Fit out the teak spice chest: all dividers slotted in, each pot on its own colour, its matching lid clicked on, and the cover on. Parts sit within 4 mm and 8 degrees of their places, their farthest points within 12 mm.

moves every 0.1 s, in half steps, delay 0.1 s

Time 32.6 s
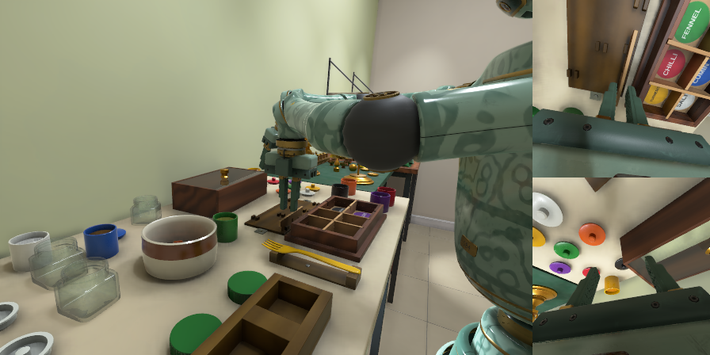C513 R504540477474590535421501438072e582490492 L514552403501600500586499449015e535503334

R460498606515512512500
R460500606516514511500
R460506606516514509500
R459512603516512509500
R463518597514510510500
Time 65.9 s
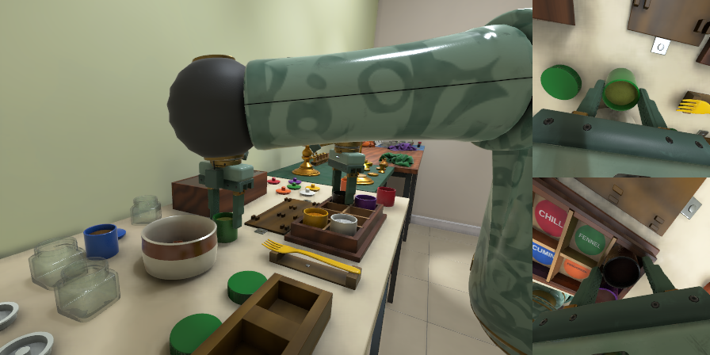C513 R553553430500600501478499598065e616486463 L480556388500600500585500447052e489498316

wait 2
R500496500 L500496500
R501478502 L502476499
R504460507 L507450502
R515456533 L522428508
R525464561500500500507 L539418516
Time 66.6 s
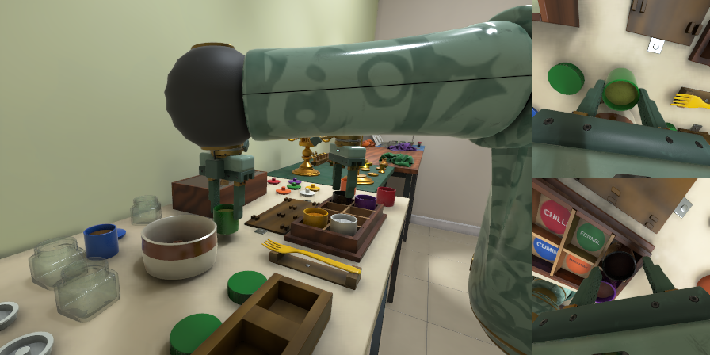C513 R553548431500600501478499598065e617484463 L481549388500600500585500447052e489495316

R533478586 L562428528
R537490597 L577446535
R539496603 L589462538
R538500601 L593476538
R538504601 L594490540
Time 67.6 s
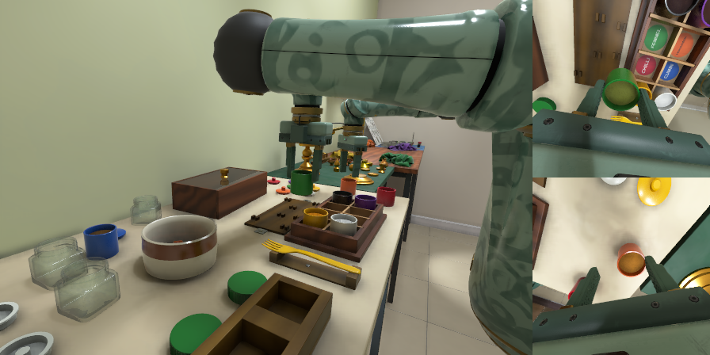C513 R572546481501600500478500598072e643487471 L525534407500600499585500447052e495481340

R505510515 L591508539
R501502504 L581510534
L556512523
L531516511502500499500
L512512504
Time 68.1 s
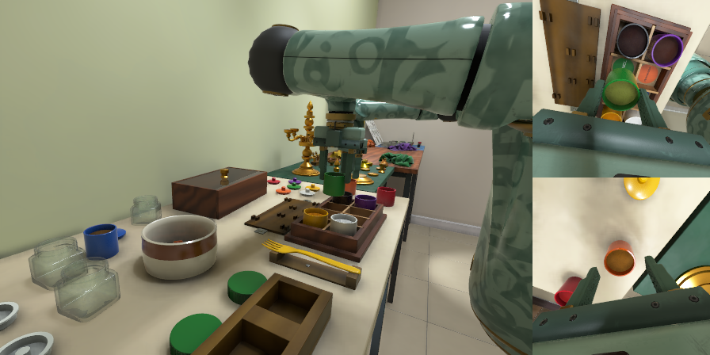C513 R573548484501600501478499598072e644488471 L544537416500600499585500447052e504480355

hold
hold
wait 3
L499500496
R501498497
hold
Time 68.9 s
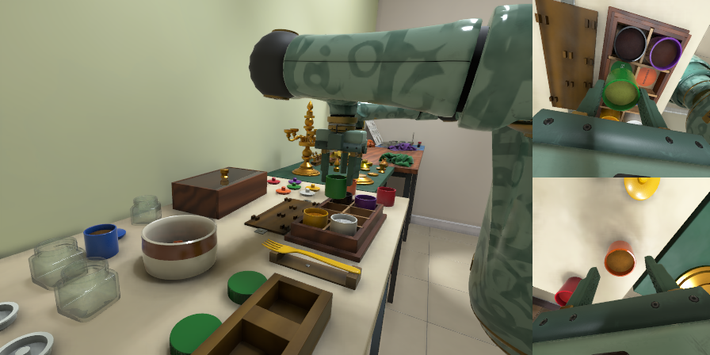C513 R573548484501600501478499598072e644488471 L545539416500600500585500447052e505481356

hold
hold
R501516497 L500510500
R501532497 L501520502e498526501
R501538497 L503528501e499530503
R499530498 L503530501e497526499
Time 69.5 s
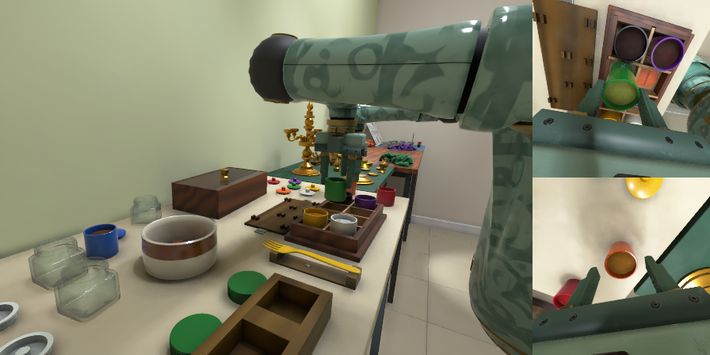C513 R573552484501600501478499598072e644490471 L545541416500600500585500447052e505484356

R501518497 L502532499e500522500
R502506499500500500460 L502532499
R502502499500500500460 L501532497
R499500498500500500460 L499530498
R499500498500500500490 L500520500
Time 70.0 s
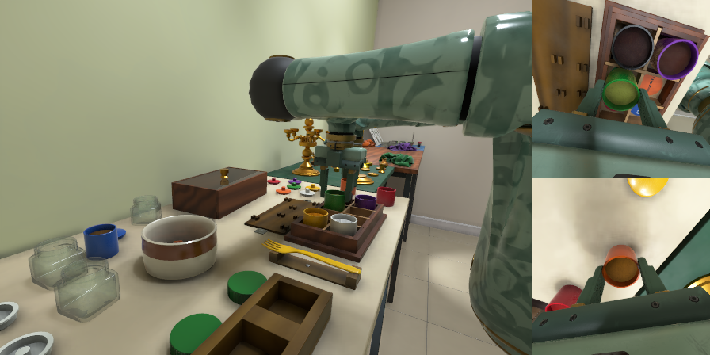C513 R574556484501600501478499598051e644492471 L545550416500600500585500447052e505490357

R500500500500500500490 L500512500499500498513
R502500499500500500490
hold
hold
hold
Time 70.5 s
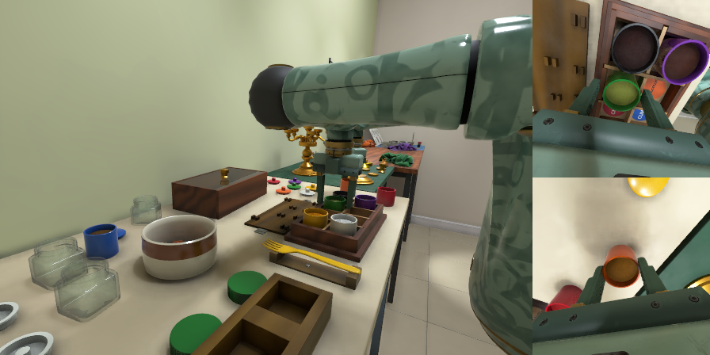C513 R573556483501600501478499598051e644492471 L545553416501600499585499447065e505492356

hold
R500496500 L502496499
R499474498 L499480498
R500446494 L492462496503498501500
R497420480 L467458484502492499500
R493414460 L437468470504484499507
R486432433 L413478462503478497500
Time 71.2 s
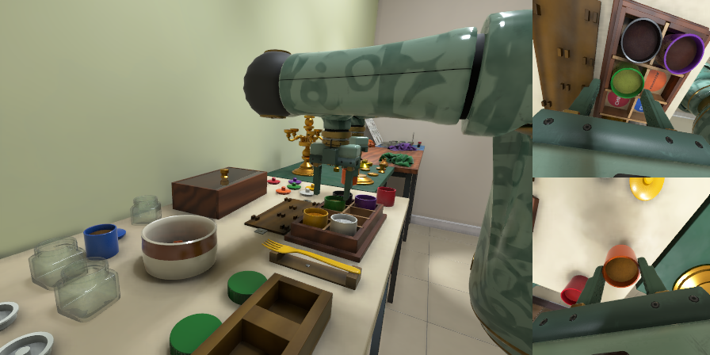C513 R573544481500600501478499598051e644487471 L540546415501600501587499451066e503488354

R482460409 L401486457504476499500
R480484397 L399490456504474499500
R480494391 L399492458506474498500
R479496387 L399494456506474498500
R477496387 L399496456504474499500
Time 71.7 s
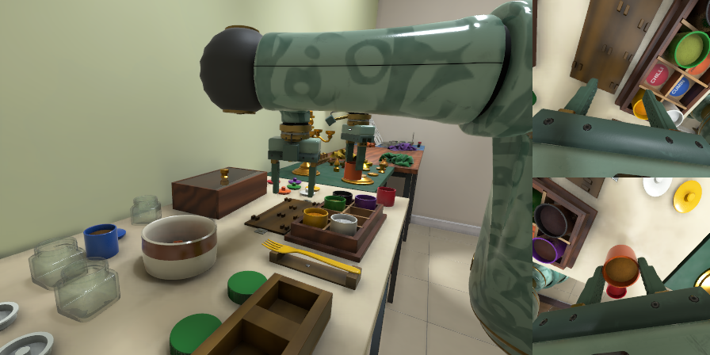C513 R568537456500600502478499598051e639479470 L514543404503600506596499472072e492487333

R478498389 L397496457504474501500
R478498391 L399498456504474501500
R479496389 L399500456504474501500
R479496389 L396500455504474501500
R479498395 L397498457504476501500
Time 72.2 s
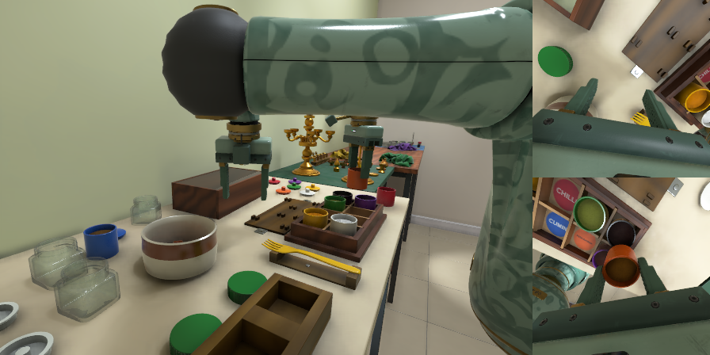C513 R561536427500600502478499598051e624474465 L487543393502599511600499495072e489488316

R481502405 L397498457505474503500
R488512432 L399500458505474503500
R493518460 L399502456505474503500
R499512484 L399502458505474503500
R501504496 L397500459505474503500
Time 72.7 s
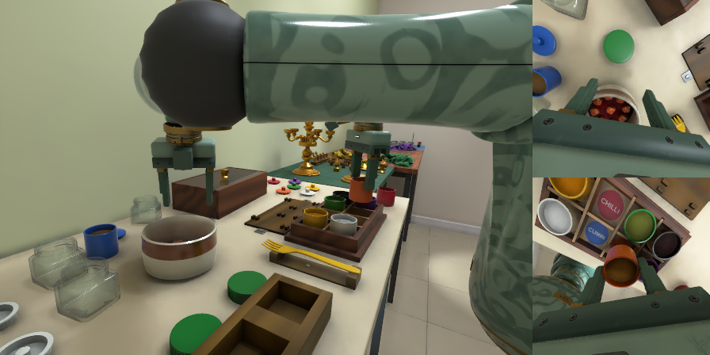C513 R557539409500600501478499598051e610472457 L459543381498599515598499519072e488490306

L397502457505474503500
L399504456505476503500
L399506458503476503500
L405510462504476505500
L432516474504482505500
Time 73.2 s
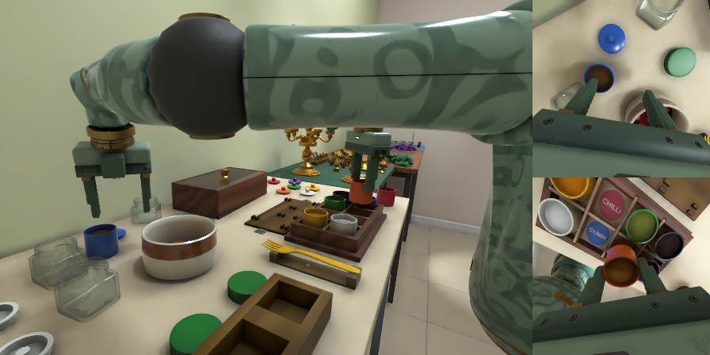C513 R557539409500600501478499598051e609473457 L432545370494598518591498540072e488492309

L459520484501490504500
L483512493501496502500
L496502499
hold
hold
hold
